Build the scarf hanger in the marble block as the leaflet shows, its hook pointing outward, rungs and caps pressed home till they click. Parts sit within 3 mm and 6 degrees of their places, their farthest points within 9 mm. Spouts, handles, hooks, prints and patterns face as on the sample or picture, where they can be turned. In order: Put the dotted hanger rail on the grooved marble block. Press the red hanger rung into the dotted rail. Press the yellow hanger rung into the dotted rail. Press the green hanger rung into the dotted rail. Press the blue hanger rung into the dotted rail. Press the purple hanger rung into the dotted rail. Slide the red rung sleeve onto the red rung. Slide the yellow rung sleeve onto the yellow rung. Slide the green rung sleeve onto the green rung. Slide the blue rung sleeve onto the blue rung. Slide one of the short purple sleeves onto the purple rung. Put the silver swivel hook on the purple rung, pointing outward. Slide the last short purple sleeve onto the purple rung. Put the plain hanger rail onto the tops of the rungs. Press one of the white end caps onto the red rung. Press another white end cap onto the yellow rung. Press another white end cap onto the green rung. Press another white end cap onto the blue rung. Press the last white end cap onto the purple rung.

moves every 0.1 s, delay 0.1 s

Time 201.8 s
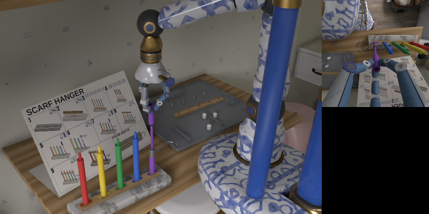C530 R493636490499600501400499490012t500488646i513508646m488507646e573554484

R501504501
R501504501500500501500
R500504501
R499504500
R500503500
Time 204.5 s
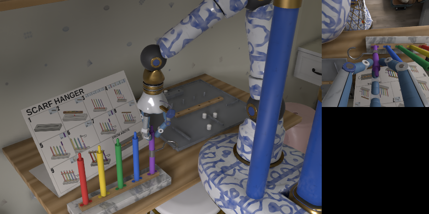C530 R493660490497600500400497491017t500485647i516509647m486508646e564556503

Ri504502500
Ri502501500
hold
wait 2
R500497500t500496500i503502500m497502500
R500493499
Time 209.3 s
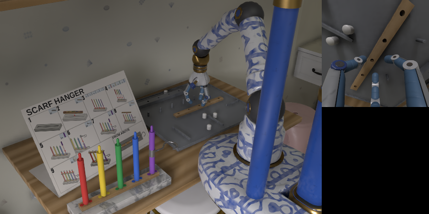C530 R544701616500600501442499581043t500470646i525514645m474515645e576589560

R499508500
R500505500
Rt500499500
Rt500506500i496497500m504498500
R500502500t500511500i491495500m509495500
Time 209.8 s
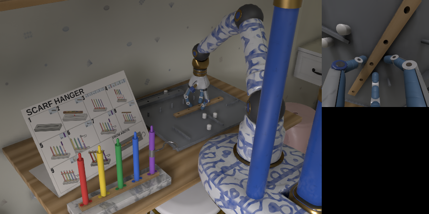C530 R544703616500600501442499581047t500469646i527516646m473516646e576591561

Rt500503499i497498499m503498499
Rt500508497i492495497m508496497
Rt500511496i489493495m511493495
Ri489494496m511494496
Ri492495498m507495498
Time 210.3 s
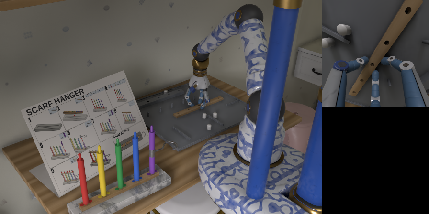C530 R544704616501600501442500581028t500474646i517511644m483511644e575591561

Ri497496499m503496499
Ri499495499m501495499
hold
hold
R500497501
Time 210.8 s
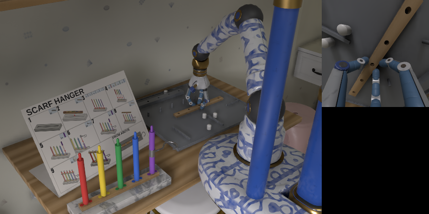C530 R544704616501600501442500581025t500474646i514510644m485510644e575591561

R499491500t500510497i500494499m500494499
R498481497
R496473491
R490469481
R484470471i496496498m504496498
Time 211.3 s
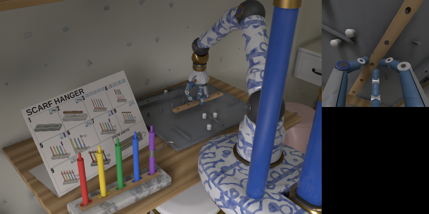C530 R542693612500600501441499581025t500475647i515510644m485510644e575583555

R480473462
R478476457
R477479455499500499500
R476480454
R475481454
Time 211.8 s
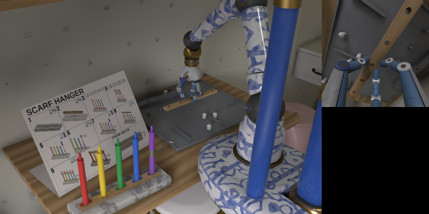C530 R530681590501600502441499581024t500475647i514511644m486511644e571570540

R476481454498500500500
R476482454
R476482454
R476482454
R475482454e497490476
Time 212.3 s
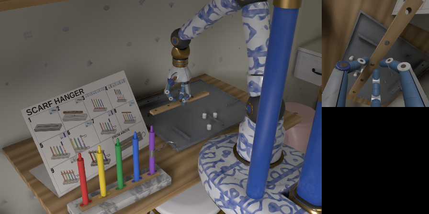C530 R517672566501600501441500581024t500475647i514511644m486511644e567561524

R475482454
R476482455499500499500
R475482454
R475483454498500500500
R476483454
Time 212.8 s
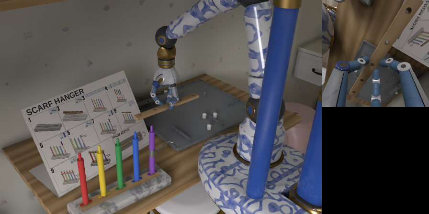C530 R503662542502600500441501581024t500475647i514511644m486511644e565557512

R476483454
R475483454
R475484454499500500500
R475484454
R475484454499500499500
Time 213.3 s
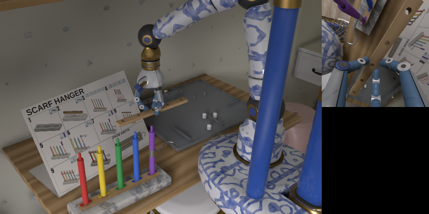C530 R490654517501600499442501581024t500475647i514511644m486511644e562557506

R475484454
R475485454499500500500
R476485453
R476486453499500500500e477508504
R475488453
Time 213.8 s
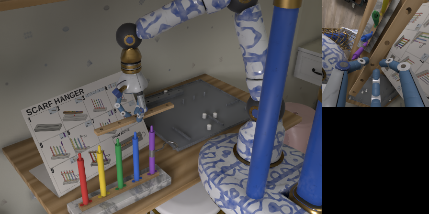C530 R477646492502600499442503581024t500475647i514511644m486511644e552559506

R475492455498500500500
R480499461
R485505470
R491508483
R496507493
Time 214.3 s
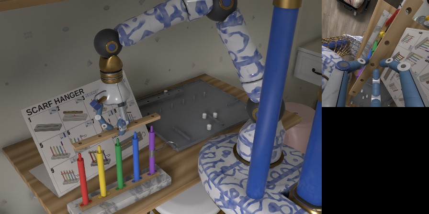C530 R467646474503600497442504581024t500475647i514511644m486511644e539565505

hold
R500501500
hold
hold
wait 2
R501501500
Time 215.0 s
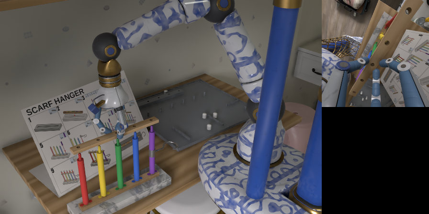C530 R467647474502600497442504581024t500475647i514511644m486511644e539565505

hold
R501502500
R501504499499500500500
R500505499
R500504500
